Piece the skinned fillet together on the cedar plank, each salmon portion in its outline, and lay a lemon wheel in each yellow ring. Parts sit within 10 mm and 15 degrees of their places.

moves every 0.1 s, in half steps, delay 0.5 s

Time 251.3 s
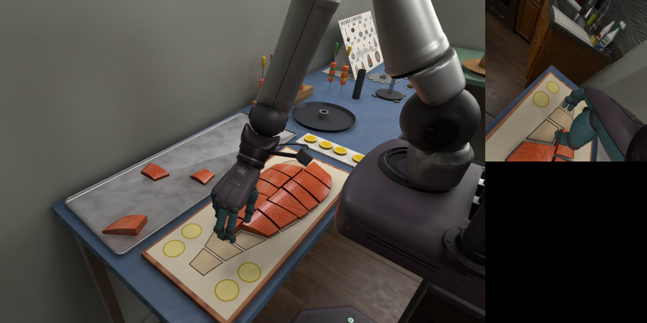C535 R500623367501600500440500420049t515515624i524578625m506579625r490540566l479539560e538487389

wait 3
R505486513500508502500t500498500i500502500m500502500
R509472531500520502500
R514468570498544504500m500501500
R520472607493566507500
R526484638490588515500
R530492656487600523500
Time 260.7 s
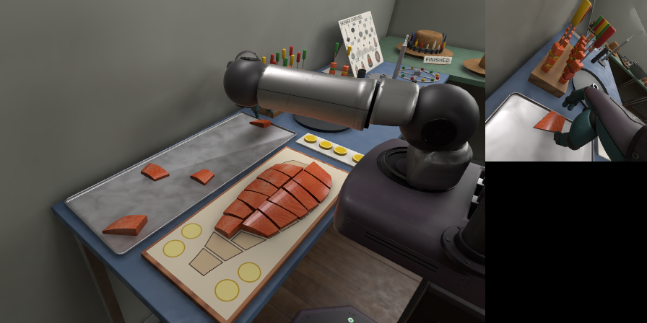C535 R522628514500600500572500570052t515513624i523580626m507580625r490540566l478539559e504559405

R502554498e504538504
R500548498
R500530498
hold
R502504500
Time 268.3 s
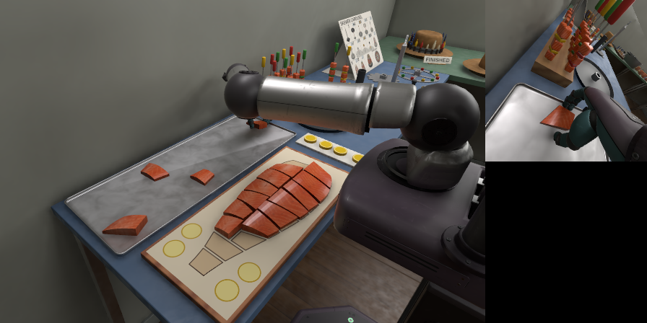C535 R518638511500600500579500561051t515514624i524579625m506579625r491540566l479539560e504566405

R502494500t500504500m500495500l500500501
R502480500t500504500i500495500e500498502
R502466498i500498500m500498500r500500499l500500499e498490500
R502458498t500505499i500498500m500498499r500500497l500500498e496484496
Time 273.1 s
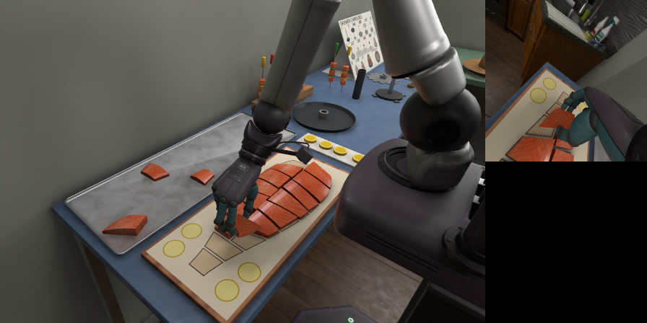C535 R500624369500600500437500422035t515522624i524572626m506571625r490541562l478540556e537487387

hold
hold
R502506502500502500500
R500514502500504500500
R500528502
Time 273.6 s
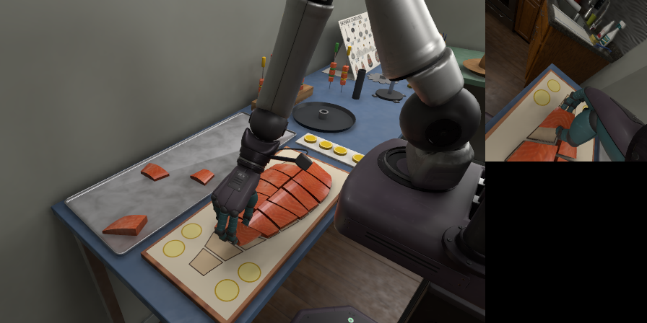C535 R500626367500600500440500420035t515522624i524572626m506571625r490541562l478540556e534489387

R500536502
R502538500
R502532500
R504520500
hold
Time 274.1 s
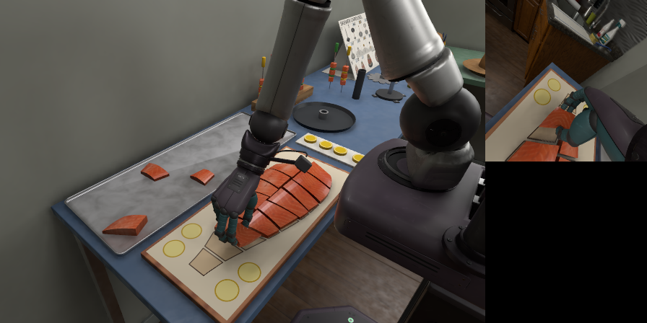C535 R500628367500600500439500421035t515522624i524572626m506571625r490541562l478540556e533490387

hold
hold
hold
R502496500502500498500t500501500i499500500m500501500l501499501
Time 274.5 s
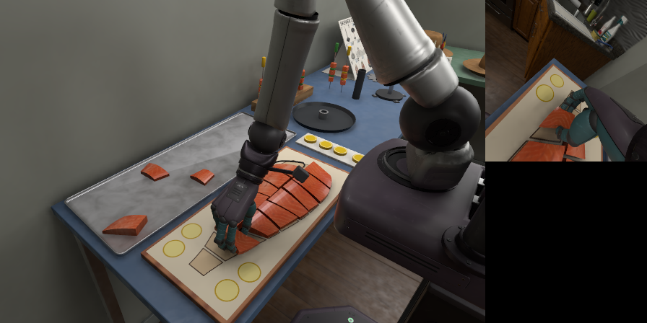C535 R500634367500600500439500421035t515522624i524572626m506571625r490541562l478540556e527495390

R506492497516502488500t500496500i500504500m500504500r500500502l500500502
R511488493531502475500t500493500i500506500m500507500l500500502
R513486495542504467500t500493500i500506500r500500502l500500502e521462404
R510486503544504467500t500496500i500503500r500500502e516470375
R510488515535504476500
R512490521l500500501
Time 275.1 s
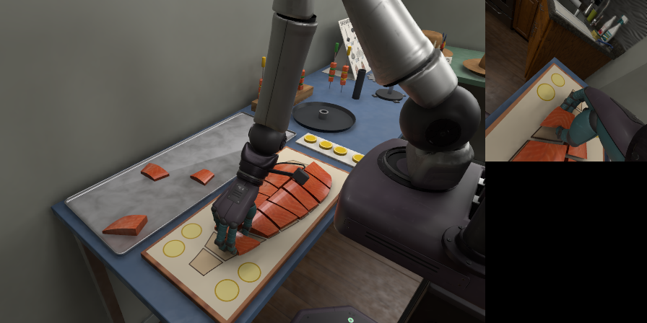C535 R500635367500600500439500421035t515522624i524572626m506572625r490541562l478540556e526496390

R514494520r500499501
R511498513502502498500
hold
Rl501499500
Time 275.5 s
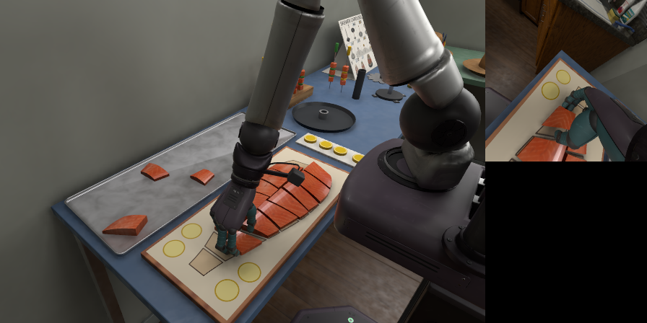C535 R502633367516597519440525424049t515515624i524579626m506579625r490541565l478540559e529491377

hold
hold
R502478498t500498500i500502500m500502500
R498458500
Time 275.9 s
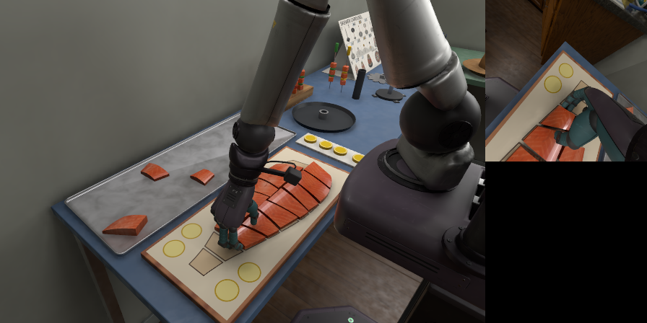C535 R504632371522594527441535428049t515515624i524579626m506579625r490540566l478540559e531489369

R487444511498500502500
R471444529496500504500
R443456560493498505500
R418472585491498507500
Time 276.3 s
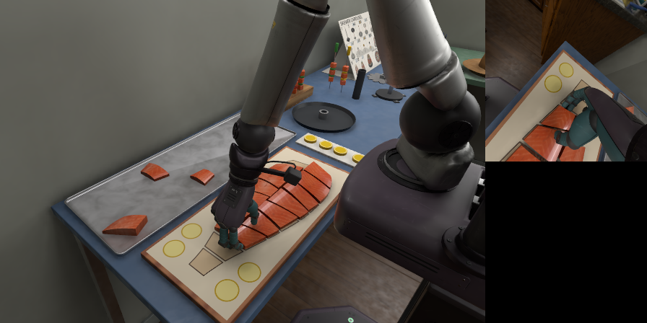C535 R504632371522594527440535428050t515515624i524579626m506579625r490540566l479539560e530490369

R400484603489498511500
R392492612487498511500
R390496616484496512500
R390498616484496512500
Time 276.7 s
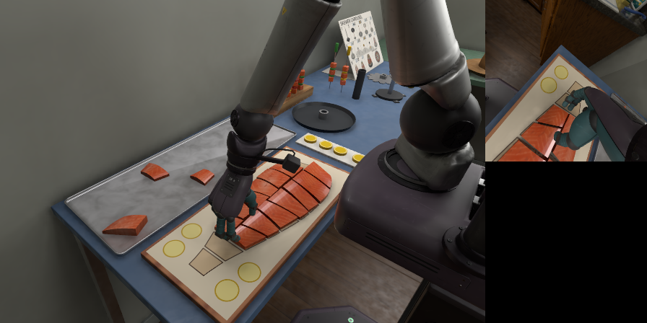C535 R502624372521594526440534427053t515513624i524580626m506581625r490540566l479539559e536486366

R390498616486498513500
R390498616486498513500
R390498614486498513500
R390500614486498513500
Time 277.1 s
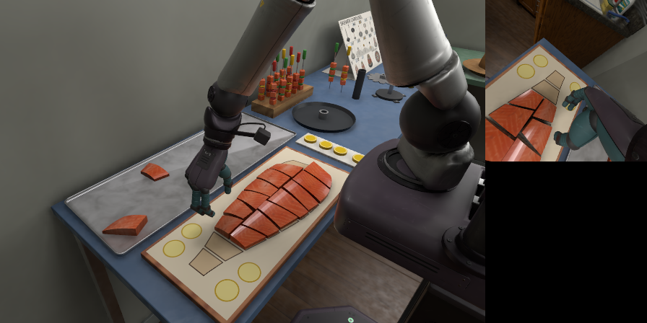C535 R486621387517596521440527425053t515513624i524580626m506581625r490540566l479539559e531490372

R392504612486498513500e457604592
R397510609486496513500e465616595
R411522594489498511500e472620587
R429532576491498509500
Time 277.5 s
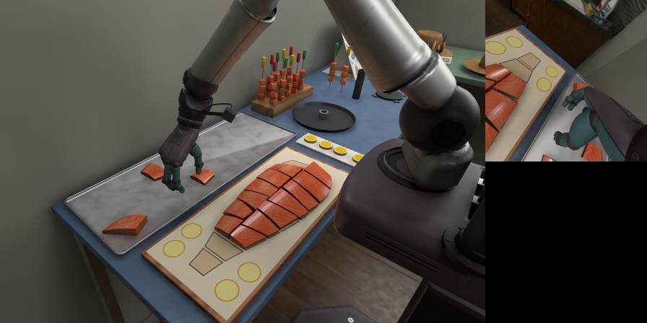C535 R467621406510599513440516422053t515513624i524580626m506581625r490540566l479539559e520501384

R454536549
R475532527
R490520513
R497508506500500502500
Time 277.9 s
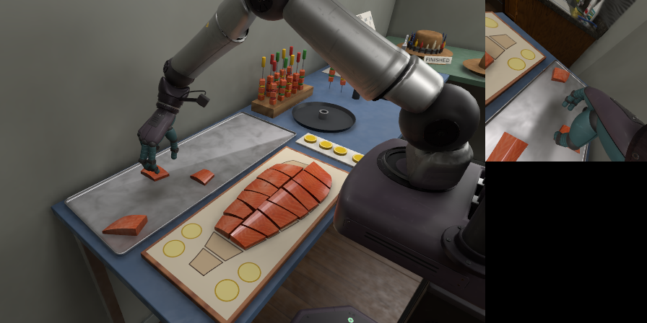C535 R448622424504600504440506420053t515513624i524580626m506581625r490540566l479539559e513517398

hold
hold
hold
R502522500
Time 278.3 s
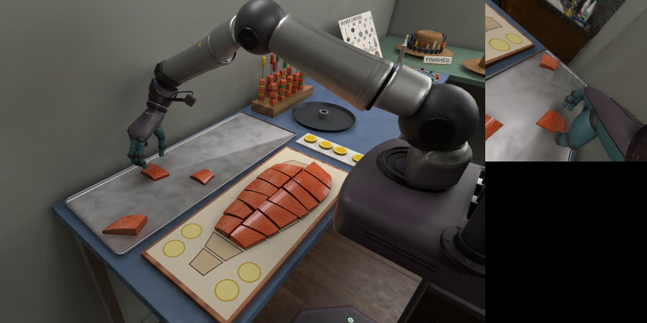C535 R438628434501600500441501419053t515513624i524580626m506581625r490540566l479539559e509533408

R502542498
R502554498
R502546500
R504530500
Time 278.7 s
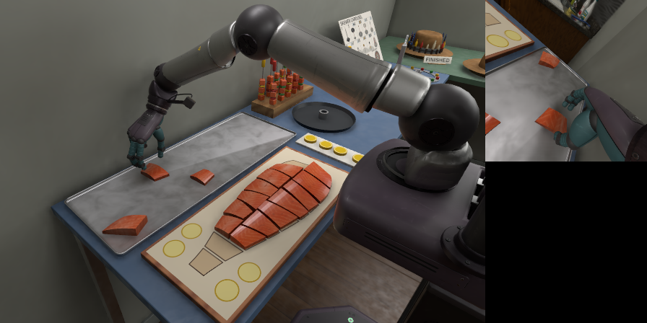C535 R437629435500600500441500419053t515513624i524580626m506581625r490540566l479539559e509535409

hold
hold
hold
hold
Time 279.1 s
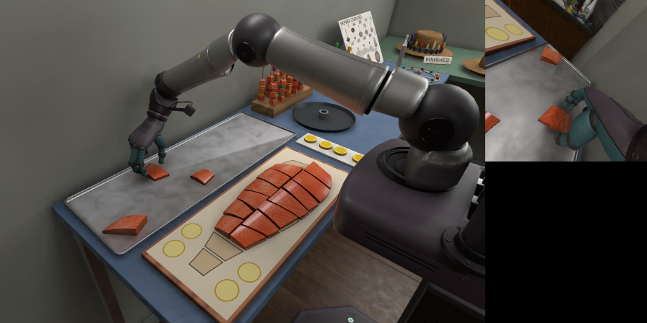C535 R437635435500600500441500419053t515513624i524580626m506581625r490540566l479539559e508539409

Rt500505500i500494500m500494500
Ri500490500m500489500
Rt500505500i500495500m500495500
Rt500504500i500495500m500495500
Rt500504500
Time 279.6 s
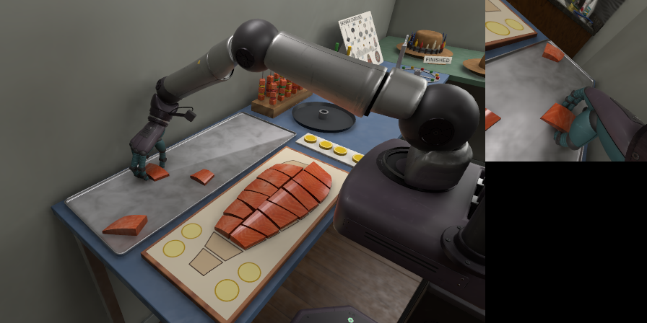C535 R437638435500600500441500419053t515513624i524580626m506581625r490540566l479539559e508542410

Rt500504500
Rt500505500
Rt500501500i500497500m500499500
Rt500505499i500495499m500497499r500501499l500501499
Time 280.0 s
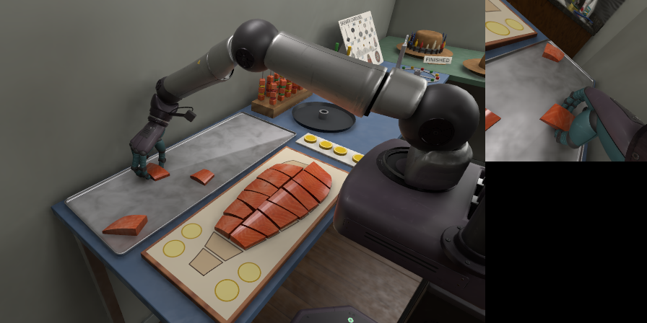C535 R437638435500600500441500419041t515517624i524573626m506573625r490540566l479539559e508542410

Rr500500498l500501498
Rr500500497l500500498
Rr500500497l500500498
Rl500500498
Rr500501498
R502492500
R502476500
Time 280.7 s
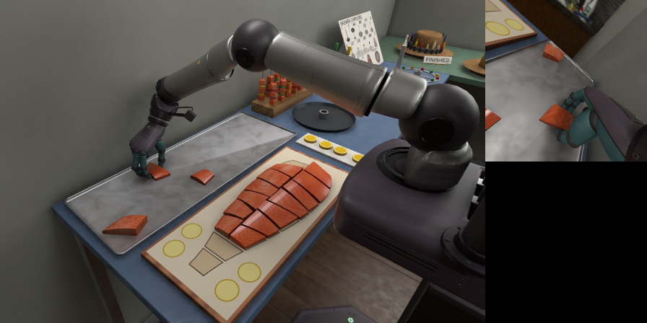C535 R437638435500600500441500419037t515519624i524570626m506571625r490540565l479540558e508542410

R504458498
R509440491
R517430478
R538434448
R558444416500502500500e526384449
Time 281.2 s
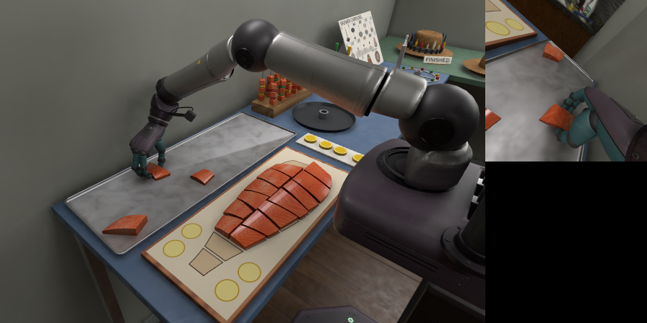C535 R437638435500600500441500419036t515519624i524570625m506571625r490541562l479540556e508542410

R577462390
R587476377500502500500
R593490372500502500500
R594496368
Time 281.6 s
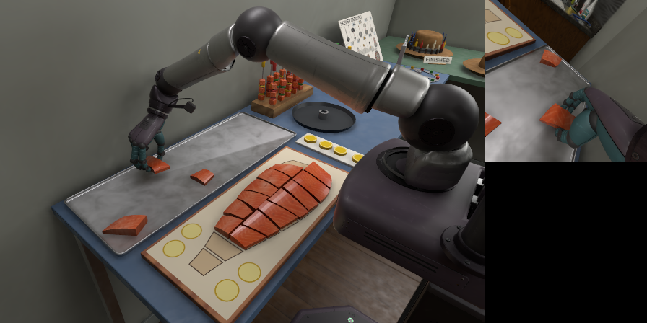C535 R438630434500600500441500419036t515520624i524569625m506571625r490541561l479540556e509534408

R596498368498504500500
R596498368
R595498370
R593500370500502498500e545444463
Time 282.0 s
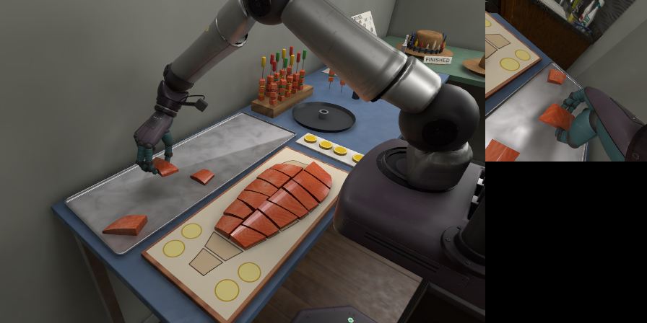C535 R448623418500600501440500420036t515520624i524569625m506571625r490541561l479540556e514515398

R593500372500502498500
R591500376
R581506391500502500500
R567514409
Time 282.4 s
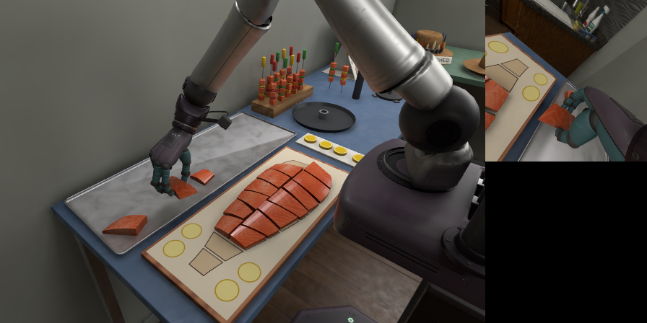C535 R463622396499600500438500421036t515520624i524569625m506571625r490541561l479540556e521501389

R547520439
R528520463
R516514484498500498500
hold
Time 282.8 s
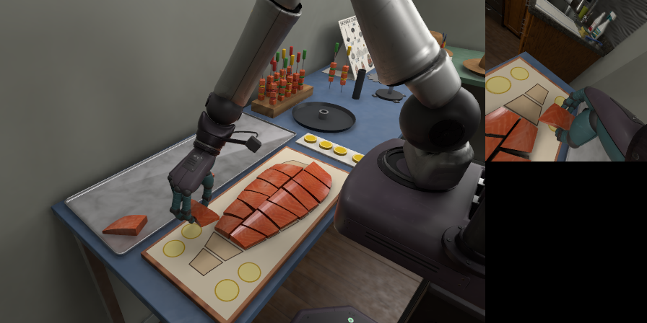C535 R478623375500600500437500422036t515520624i524569625m506571625r490541561l479540556e529492383

R504502498
hold
hold
R500506500500504500500
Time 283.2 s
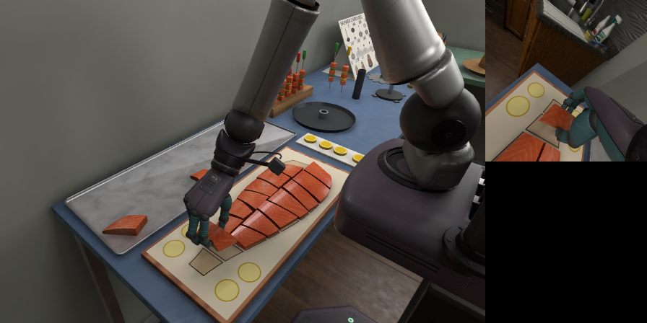C535 R487625362499600501437500422036t515520624i524569625m506571625r490541561l479540556e530490380

R498514500500506500500
R498528500500506500500
R498536500
R500538500
R502532500
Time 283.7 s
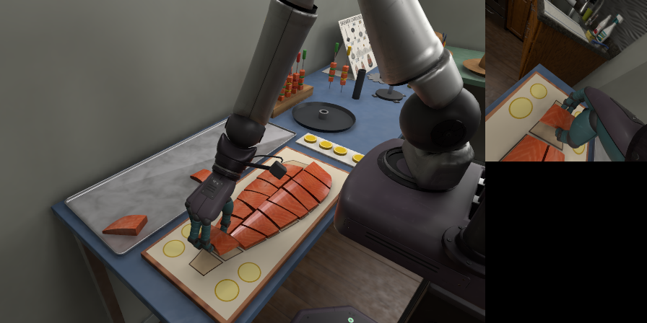C535 R488626361501600500437500422036t515520624i524569625m506571625r490541561l479540556e529491380

R502520500
hold
hold
hold
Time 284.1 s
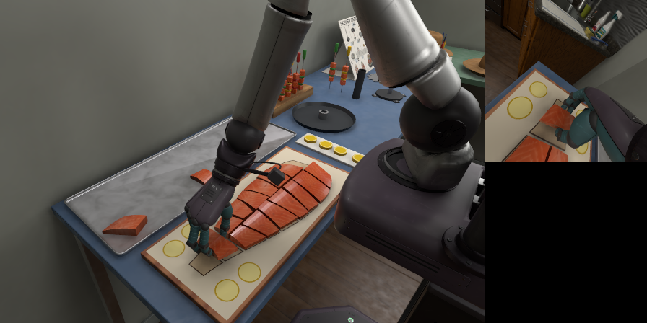C535 R487630361501600500435500424036t515520624i524569625m506571625r490541561l479540556e526494381

hold
R504498500
R506496503502500498500t501502500i499501500m500501500r500500501l500500501
R508492499514498487500t500498500i499506500m500505500r500500502l500500502
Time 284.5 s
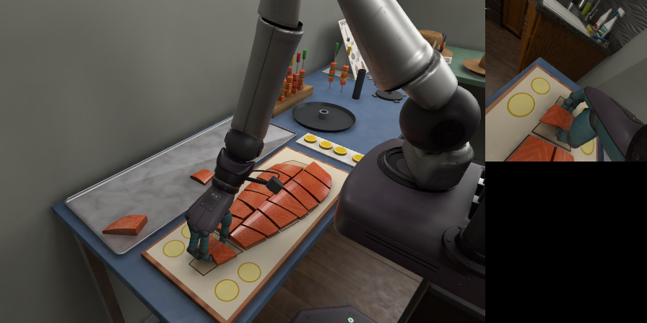C535 R487635361501600500435500424036t515520624i524569625m506571625r490541561l479540556e523498382

R508488497527496477500t500495500i500509500m500508500r499500503l500500503
R508486501538496470500i500507500m500507500l500500502
R511486509540496470500m500504500r500500502
R512488517529498479500l501500501
R516492522
R514496518r500499501
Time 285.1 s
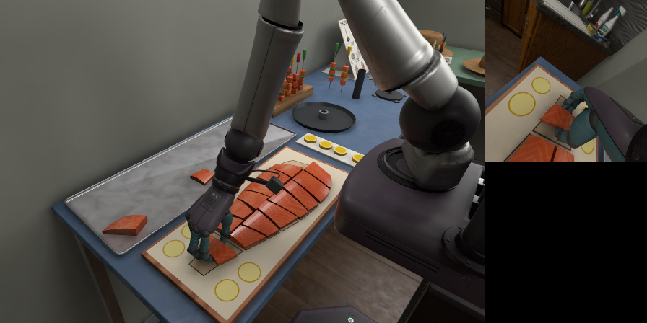C535 R488635362503600502435503424039t515519624i524572626m506573625r491541562l478539557e523497381

hold
hold
hold
hold
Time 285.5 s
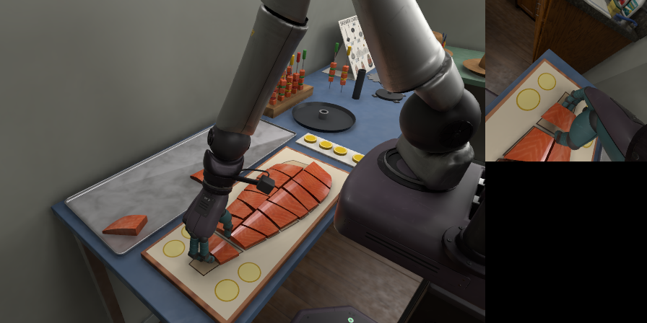C535 R490633363518596522439528426050t515515624i524579626m506579625r490541565l478539559e526493367

R502476500t500496500i500504500m500504500
R502454500500502502500
R511430507495510506500
R524422515491520509500
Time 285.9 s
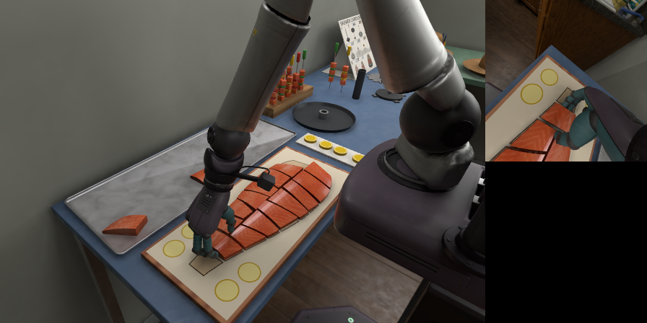C535 R491632365520595524440531426050t515514624i524579626m506580625r490540566l479539559e526493366

R523434525484536516500
R515454528479552524500
R505474529479558528500
R495486526480556530500e524490551
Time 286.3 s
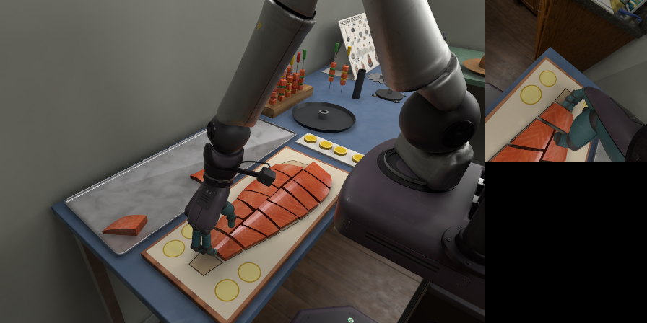C535 R491628365520595524439531427057t515511624i524583626m506583625r490540566l479539559e529491365

R490494521484550530500e505500529
R484496516486548531500
R480498516488550535500
R470498517489554541500
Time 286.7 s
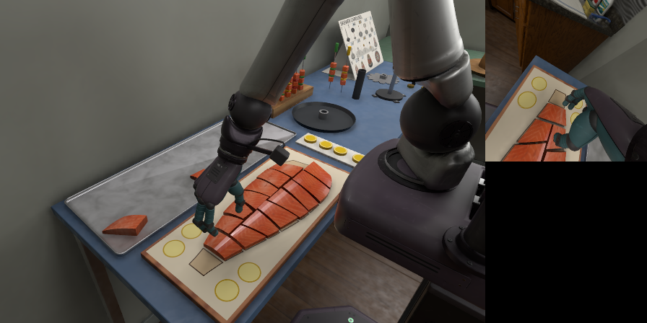C535 R493618368513599511422517440058t515511624i524583626m506583625r490540566l479539559e540483370

R463500520493560545500
R453502521497568548500
R445504520503574547500
R437506519507580541500
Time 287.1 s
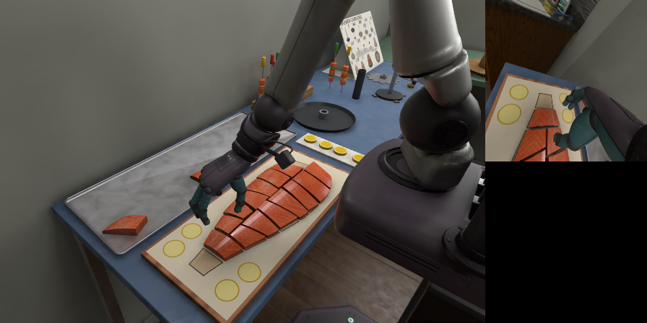C535 R491617371498600499407498464058t515511624i524583626m506583625r490540566l479539559e542482376

R429506518509584529500
R424506515506586519500
R418508511500588504500
R415510506491586491500e490518465
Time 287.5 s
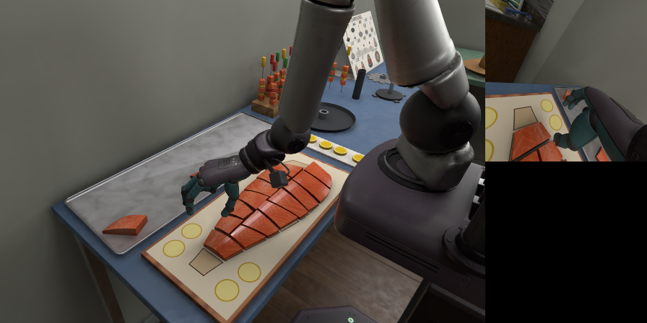C535 R483617373472596499404472498058t515511624i524583626m506583625r490540566l479539559e533487369

R409510504478586481500e477516526
R405512507467588474500e456524586
R400516513455592473500e442544606
R402518515448594476500
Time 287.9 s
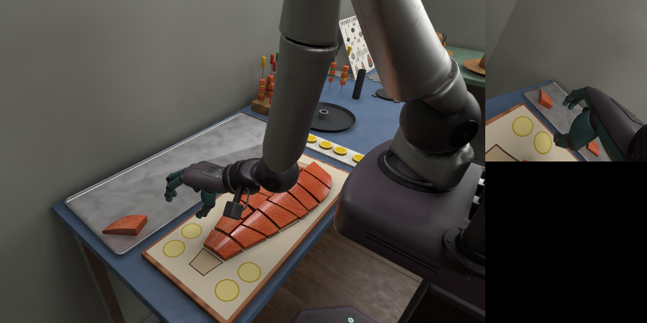C535 R470618378461590520419457539058t515511624i524583626m506583625r490540566l479539559e525496354

R406524515450594482500
R416528513461588489500
R430532510474574495500
R453530507486552498500
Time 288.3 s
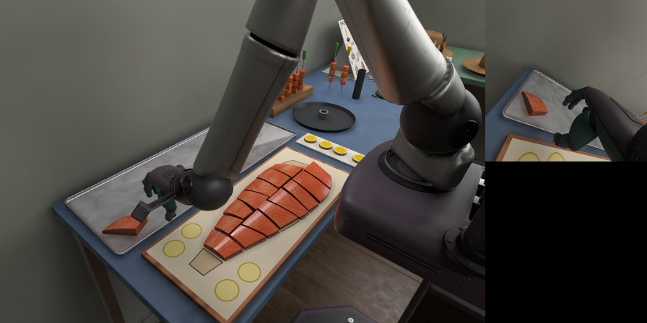C535 R455620380482595524446470578058t515511624i524583626m506583625r490540566l479539559e521499355

R473524503494530501500
R490514503498514502500
hold
hold
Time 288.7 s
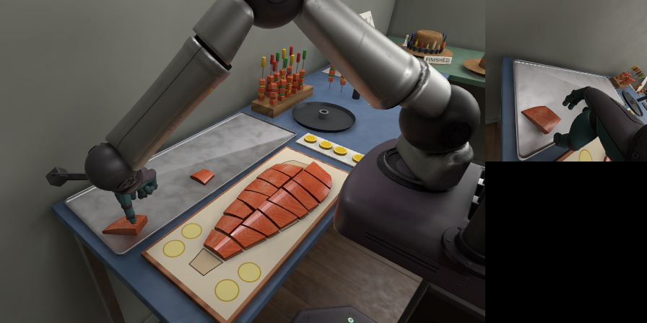C535 R440625381499600504493496600058t515511624i524583626m506583625r490540566l479539559e510512369

hold
hold
hold
hold
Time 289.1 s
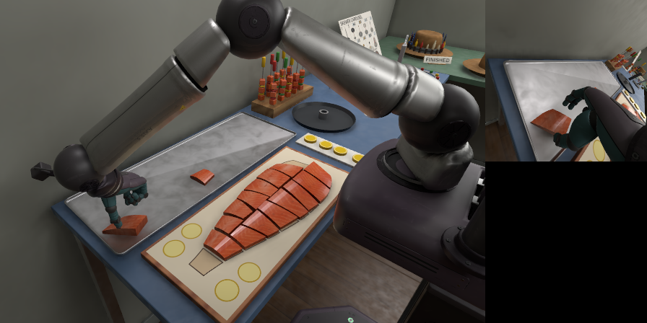C535 R435629382500600500511500599058t515511624i524583626m506583625r490540566l479539559e504523371

R502496500
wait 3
R504520500
R506540501
R506552501
R504546500
R502530500
hold
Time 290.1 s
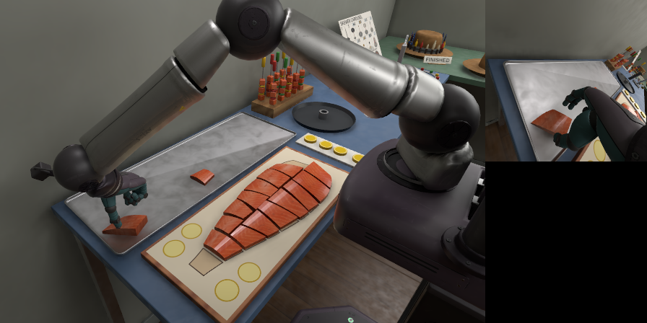C535 R435629382500600500511500599058t515511624i524583626m506583625r490540566l479539559e504524371

hold
hold
hold
Rt500506500i500489500m500489500
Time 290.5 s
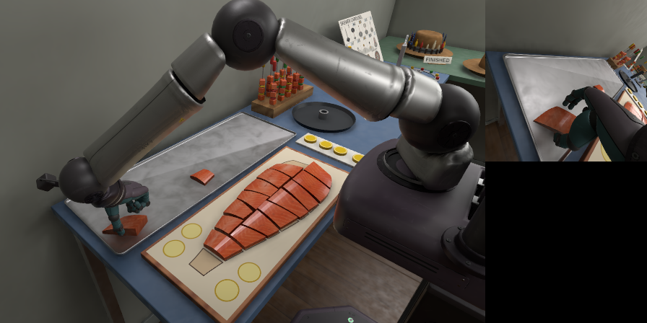C535 R435636382500600500511500599058t515511624i524583626m506583625r490540566l479539559e502528371

hold
Rt500506500i500495500m500495500
Ri500496500m500496500
Rt500504500
Rt500505500
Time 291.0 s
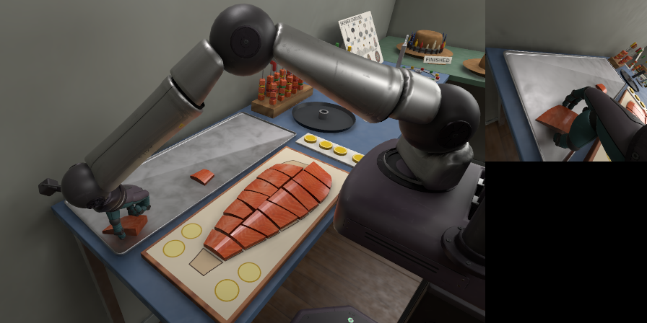C535 R435638382500600500511500599058t515511624i524583626m506583625r490540566l479539559e501530371

hold
Rt501506500
hold
Rt501503499i500497499
Rt500505499i499495499m500496499r500501498l500500499
Rt500506499r500500497l500500497
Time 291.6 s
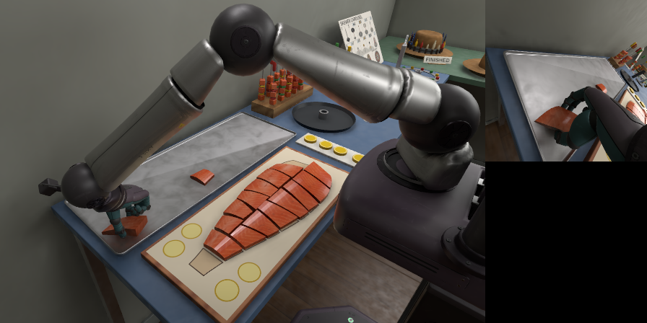C535 R435638382500600500511500599044t515516625i524574626m506574626r490540566l479539559e501530371

Rr500500497
Rr500500497l500500498
Rl500500498
Rr500501498
R504486500
R504468500
R508448503e512466497
R517434508500502500500
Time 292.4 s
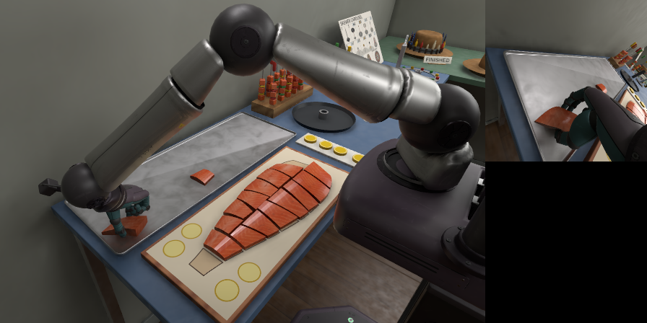C535 R435638382500600500511500599042t515516624i523572626m506573625r490540562l479540556e501530371

R540430523500504500500
R574438543500508500500
R606452560500510500500
R627470573500514500500e557414533
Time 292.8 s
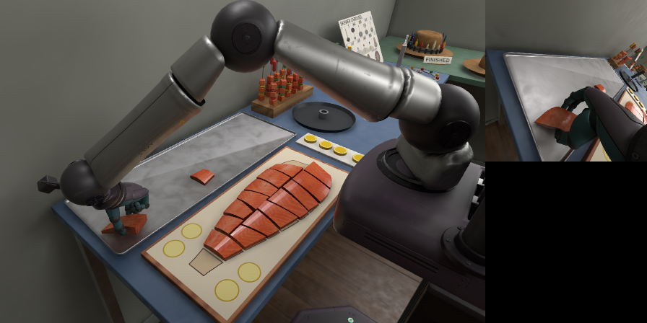C535 R435635382500600500511500599041t515516624i523572625m506572625r490541561l479540555e502528371

R636484578500514498500
R640492578500516498500
R642496581500516498500
R642498581500516500500
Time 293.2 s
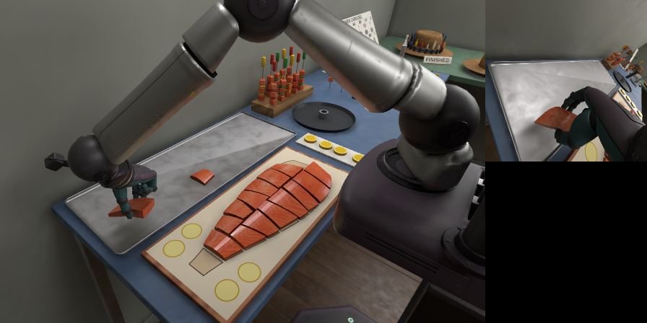C535 R442625386499600500514500599041t515516624i523572625m506572625r490541561l479540555e507518373

R642498581500514500500e554452524
R642498581500514500500e552456520
R642498579500514498500
R642498579500516498500
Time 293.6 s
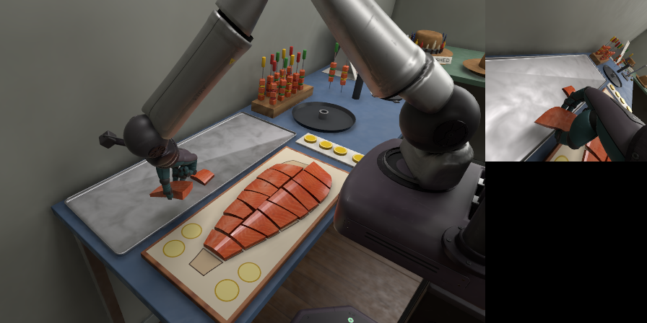C535 R464622399500600500522500598041t515516624i523572625m506572625r490541561l479540555e516504379

R642500581500516500500
R642500581500516500500
R642498581500514500500
R640498578500514500500e536482522
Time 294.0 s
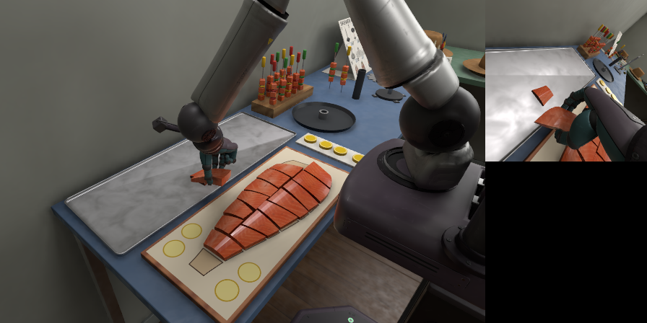C535 R487622413499600500530500596041t515517624i523572625m506572625r490541561l479540555e526495383

R640498578500514498500
R638498576500516500500
R629502571500514500500
R612510561500512500500
